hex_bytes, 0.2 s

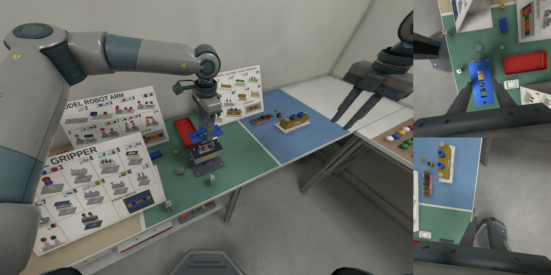R 438 307 363, 0 100 0, 42 0 -91, 28. L -4 399 413, -1 100 0, -42 0 91, 58. Base. Head 0 46. Camera 613, 0 72 69, 100 0 0

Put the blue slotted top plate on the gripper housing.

800800800800800800C718007FA919800800800A09800800800800800
